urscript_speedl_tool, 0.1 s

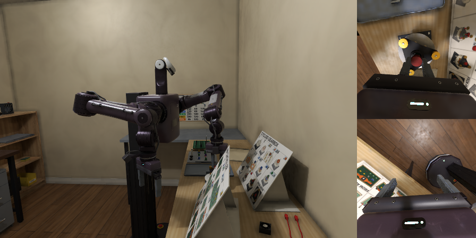R -128 400 802, 0 100 0, -65 0 76, 110. L 193 425 1086, 0 100 0, 94 0 -34, 29. Base. Camera 545, 0 15 99, 100 3 0

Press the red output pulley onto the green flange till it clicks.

speedl(in_tool([0.000, 0.000, 0.000, 0.00, 0.00, 0.00]), a=5) # right
rq_move(0) # right
speedl(in_tool([0.002, 0.001, 0.016, 0.00, 0.00, 0.00]), a=5) # left
rq_move(255) # left
set_base([0.000, 0.000, 0.00])
